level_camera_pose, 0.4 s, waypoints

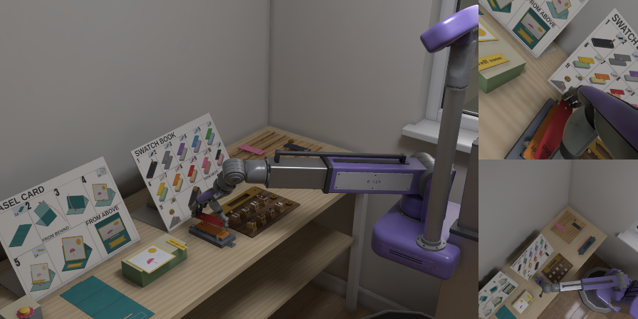R -100 1070 1698, 9 100 -1, -81 8 58, 93, tips 16 -19 117, 21 113 113, 4 111 121, -12 111 117, -28 102 98. Base. Camera 1135, 0 45 90, 100 0 0
R475768675509600499419508558093t500500500i500500500m500500500r500500500l500500500 B500500500

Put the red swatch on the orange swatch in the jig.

R475772675508600500419507558093t498501500i501499501m500492502r500498501
